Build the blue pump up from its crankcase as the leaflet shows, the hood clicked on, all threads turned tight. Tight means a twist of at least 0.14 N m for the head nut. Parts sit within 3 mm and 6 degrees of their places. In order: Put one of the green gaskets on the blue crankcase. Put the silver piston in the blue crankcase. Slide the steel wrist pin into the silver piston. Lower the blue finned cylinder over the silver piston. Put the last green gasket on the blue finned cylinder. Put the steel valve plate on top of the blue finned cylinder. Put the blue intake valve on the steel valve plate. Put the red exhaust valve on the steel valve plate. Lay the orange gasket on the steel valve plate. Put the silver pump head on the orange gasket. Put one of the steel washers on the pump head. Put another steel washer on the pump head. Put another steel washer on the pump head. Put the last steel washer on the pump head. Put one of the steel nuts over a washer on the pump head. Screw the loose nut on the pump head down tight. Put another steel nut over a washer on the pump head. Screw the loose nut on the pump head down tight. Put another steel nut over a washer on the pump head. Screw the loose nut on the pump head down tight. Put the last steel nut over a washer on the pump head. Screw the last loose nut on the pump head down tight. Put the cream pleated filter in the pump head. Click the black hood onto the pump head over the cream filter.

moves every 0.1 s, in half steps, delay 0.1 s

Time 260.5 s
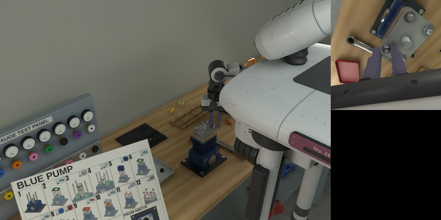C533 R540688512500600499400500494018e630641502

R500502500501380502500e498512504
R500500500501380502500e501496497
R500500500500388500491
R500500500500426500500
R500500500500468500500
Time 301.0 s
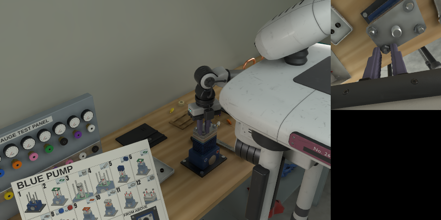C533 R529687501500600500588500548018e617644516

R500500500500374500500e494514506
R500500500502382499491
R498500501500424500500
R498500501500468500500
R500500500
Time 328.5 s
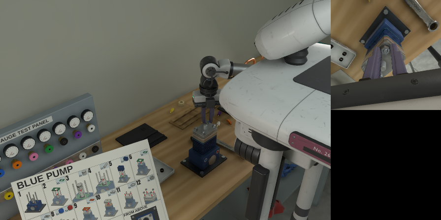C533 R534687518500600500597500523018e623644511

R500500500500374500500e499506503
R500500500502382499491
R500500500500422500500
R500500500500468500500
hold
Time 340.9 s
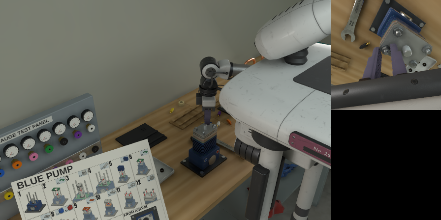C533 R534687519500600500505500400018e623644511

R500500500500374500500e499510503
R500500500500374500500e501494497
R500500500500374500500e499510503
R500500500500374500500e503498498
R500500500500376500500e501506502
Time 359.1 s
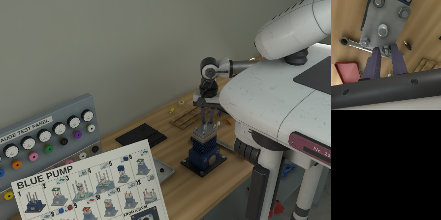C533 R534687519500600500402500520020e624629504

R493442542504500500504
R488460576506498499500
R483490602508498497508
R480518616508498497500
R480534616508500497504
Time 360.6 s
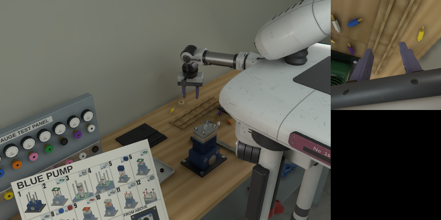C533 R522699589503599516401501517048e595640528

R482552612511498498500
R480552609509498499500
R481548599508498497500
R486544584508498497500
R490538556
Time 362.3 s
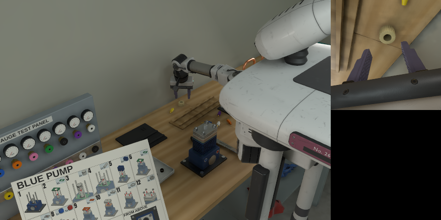C533 R514720622504597526401500515055e567656536

R493544493
R496530498500498500497
R500514500
R500504500500500500497
hold
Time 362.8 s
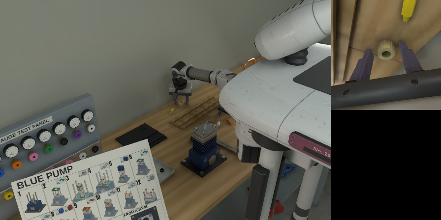C533 R512728621504597526401501514046e567660536

R500500500500500500497
hold
R500500500500500500497
hold
R500500500500500500497
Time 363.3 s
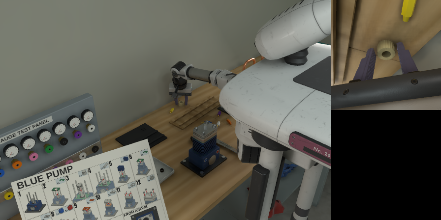C533 R512728620504597526401501514040e567660536

hold
R500500500500500500497
hold
R500500500500500500497
hold
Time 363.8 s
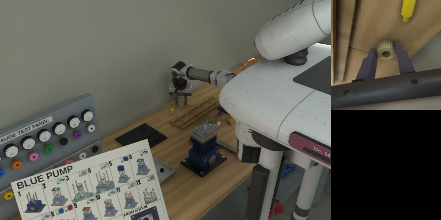C533 R512728620504597526401501514031e567660536

R500500500500500500497
hold
hold
R500500500500500500496
R500500500500500500509
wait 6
R500486500
R500472496
R504456479501506502500
R508450455500510500500
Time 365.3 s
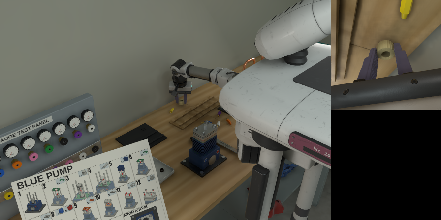C533 R512724620504597526401501514030e568659536

R512444429500514500500
R516444408498516501500
R519446397498518501500
R519446394497520499500
R516446393497520499500
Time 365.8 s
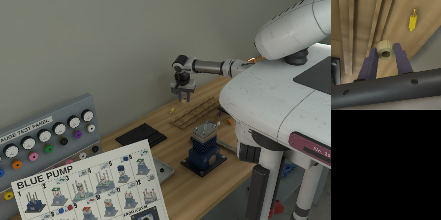C533 R516711600507596526404500527030e584647533

R516444393498520501500
R519444394498520501500e549460472
R519444394497520499500
R518446395497518499500
R516446393497518499500
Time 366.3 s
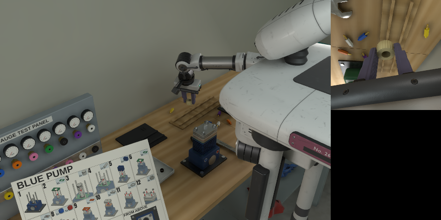C533 R521697573511596524410500543030e597635525

R516446393499520498500e535474473
R518444395499520498500e531492481
R518446395498520501500
R518446395498520501500
R518448392497520499500
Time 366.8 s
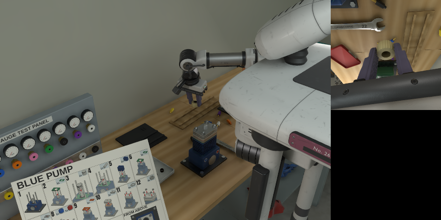C533 R525683547515596522418500557030e605628519

R517452391497518499500e514466473
R518462388497518499500e513496490
R518472388500518500500e509502495
R515494399498518501500
R512516417497516499500
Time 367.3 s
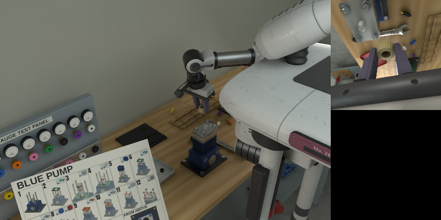C533 R530674519518596520428500569030e609623514

R508528448497510499500
R503530475497506499500
R500520493
hold
hold
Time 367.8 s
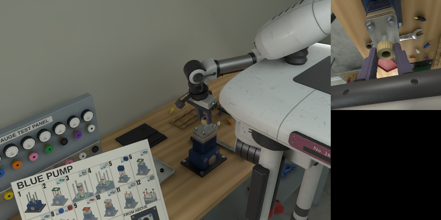C533 R531680510520596517433501574030e609622513

hold
R500502500
R500506500501500502500
R500510500
R500512500
R499512498
R499512498
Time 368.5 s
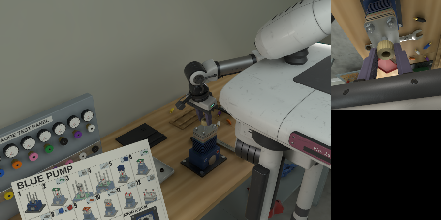C533 R531681510519597517433500574030e610622513

R500512500
R500514500
R500514500
R500512500
R500512500
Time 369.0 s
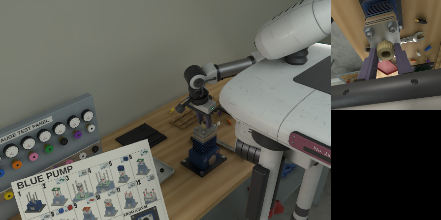C533 R531685510520597517433500574030e609623514

R500512500
R499510498
hold
hold
hold
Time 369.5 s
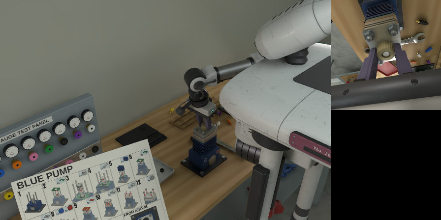C533 R531687510520596517433500574030e609624514

R500500500
hold
hold
hold
R500500500500500500510
R500500500500500500507
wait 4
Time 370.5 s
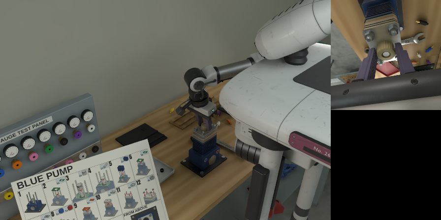C533 R531687510519597517433500574037e609624514

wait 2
R500496500
R499490498
R500482500
R500472500
R501462502502500499500
R493454504504498495503e487492506
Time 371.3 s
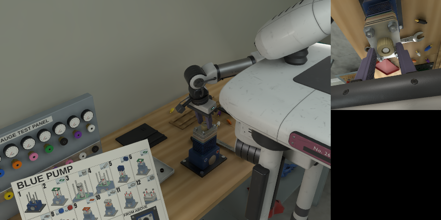C533 R531683510519597517433500574037e610623513

R470456512506500491500e450480522
R443464521512500488506e415462529
R423480531517494482500
R413494535521486477508e367456528
R402502539526470477500e360492540
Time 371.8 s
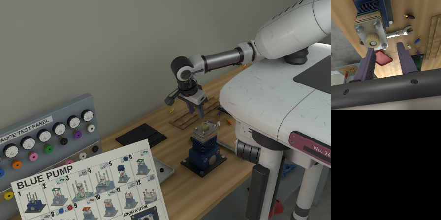C533 R522674513527593525431500573043e595615517

R391504544529456478503e365508536
R383506546531444481500
R381504548533436484503
R377502545535430488500e415514508
R375504545532426492500e436532514
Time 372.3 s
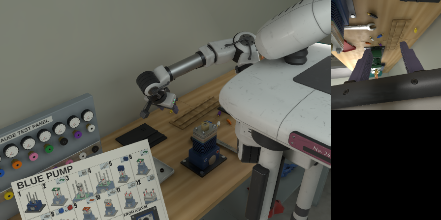C533 R494674524527578557409500542051e562613523

R371506542528424497500e460542520
R369506539523420500505e485558528
R368506534514416503500e509580537
R369508532507414503503e525576534
R374508528501414502500
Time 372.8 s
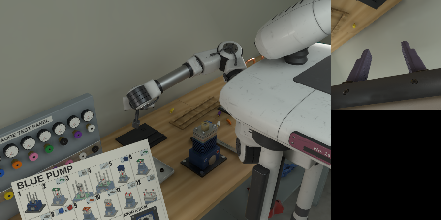C533 R462676534483562576402501478056e553625529

R382506521501414502500
R397506516499412503500
R412506510499412503503
R421508502499414503500
R423510493499416503500e500520504
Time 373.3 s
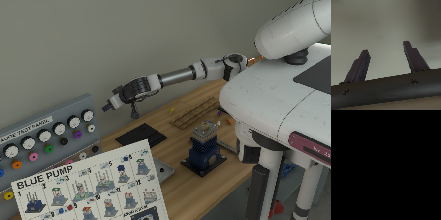C533 R434678539437563545442500418062e560638533

R429512488499422503500
R436510483501428502500
R446512477501430502500
R458510474499430503500
R469510472499432503500
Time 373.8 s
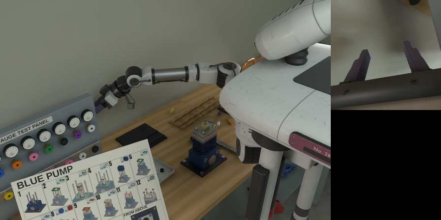C533 R417680536422563497505500400062e554648535

R477510470501434502500
R481512469501440502500
R483512473501448502500
R488508481500464500500
hold
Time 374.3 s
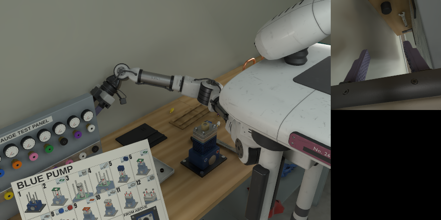C533 R411683528434561456556500417062e536664532

R499500498500496500500
hold
R500500500
hold
Re505470504
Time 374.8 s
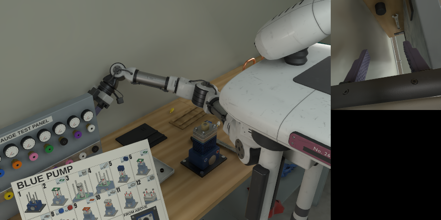C533 R410683527438561451562500421062e533665531

hold
R501500502
hold
R501502502
hold
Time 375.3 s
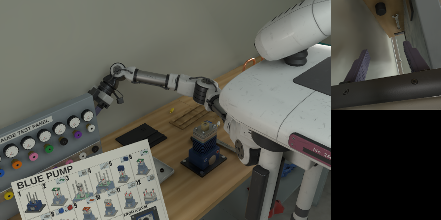C533 R410683527438561451562500421062e533661531

Re505378492
R500502500e496326479
R505500511502504499500e491354475
hold
hold
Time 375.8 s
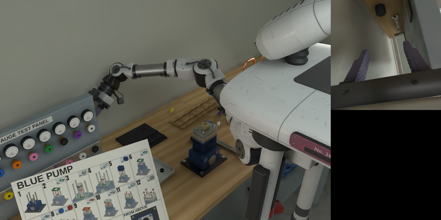C533 R411683527438561451562500421062e533639528

hold
hold
hold
R495508496
R488514491502498499500
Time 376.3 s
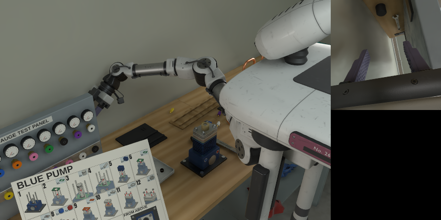C533 R410683527438561451562500421062e533637528

R479526485
R471536480503498498500
R466544479502498496500
R464544475502498496500
R463544474
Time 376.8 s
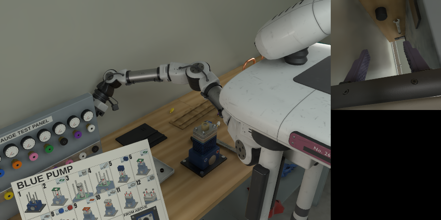C533 R404691523440563451563500422062e526641526

R464544473502500499500
R465544474502500499500
R466544472
R467544469
R467544469e468522482
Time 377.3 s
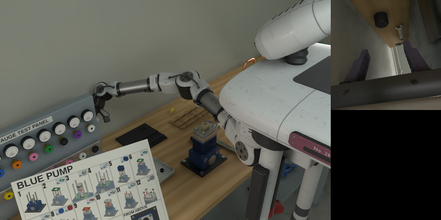C533 R395703516441565452563500423062e517648523

R468544471e467522481
R468544471
R468544471
R470542471
R475534475
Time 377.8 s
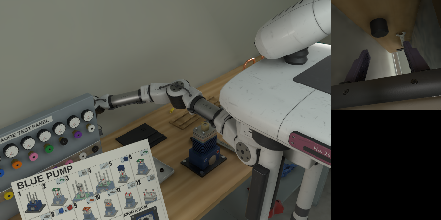C533 R387714508441565452563500423062e508655518

R482526483
R490514492
hold
hold
hold
R496506498
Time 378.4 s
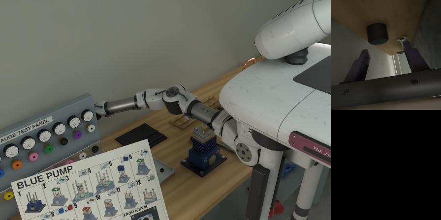C533 R384718505441565452563500423062e504659515

R492516495
R489526493
R491530494
R495526496
R498520501
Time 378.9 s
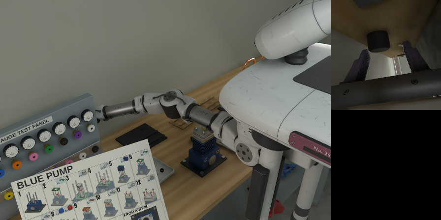C533 R382723504441564452563500423062e502662513

hold
hold
hold
R500500500500500500466
hold
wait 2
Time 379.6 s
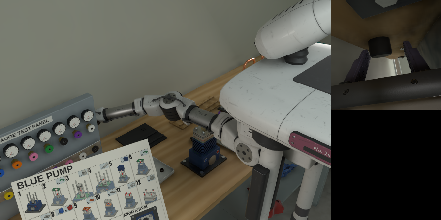C533 R382725504441564452563500422062e502664512

hold
hold
hold
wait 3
R503486501
R504470502
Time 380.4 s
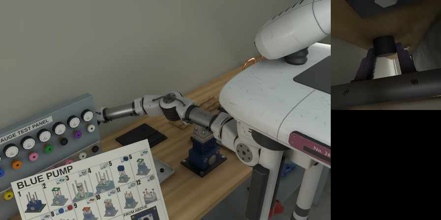C533 R382725504441564452563500423037e502664512

R511454510
R518448517
R527448525
R535452530
R540458534e542462526
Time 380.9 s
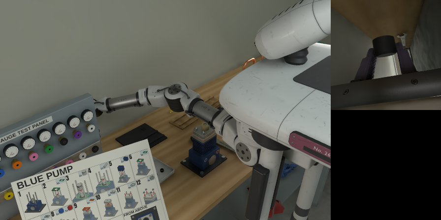C533 R386714508441565452563500422037e506657516

R541460536
R541460536
R540460534
R540460534
R543460535
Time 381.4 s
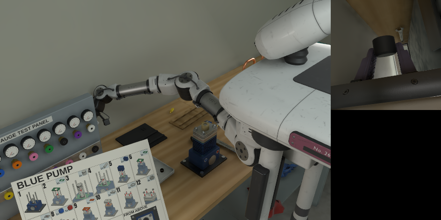C533 R396703517441565452563500422037e516649523

R549454541
R554446546
R562440551e554462516
R569440551e561460514
R580442542e571458515
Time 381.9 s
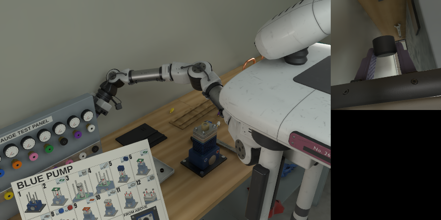C533 R410690528441565452563500423037e528641527

R589448530e587462515
R598458514498500501500e597460513
R604470501e603462507
R606480486e609476505
R607486479e614490502
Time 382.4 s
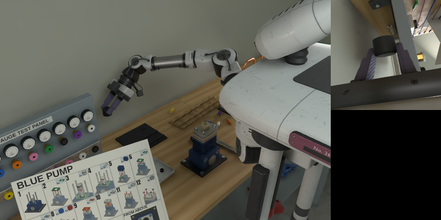C533 R434680533440564452563501422037e551631530

R606490474500496500500e613504501
R606490474e609506494
R607490472498496501500
R608490473497496499500
R608490473e601506473
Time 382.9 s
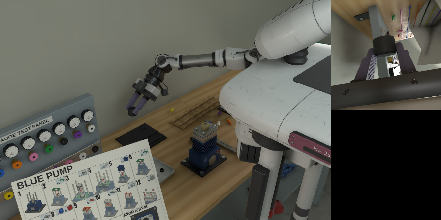C533 R461677527441564451564501423037e579630529

R606490474500496500500e601518470
R606490474
R606490474
R606490474499496498500
R606490474
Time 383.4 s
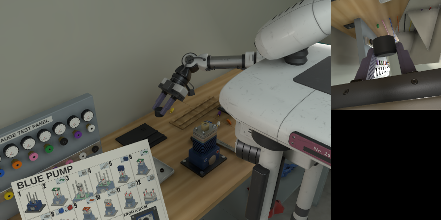C533 R488675520442565450565501424037e605631520

R607490476498496501500e585504436
R607490476
R606494474498496501500
R605500475
R597508478
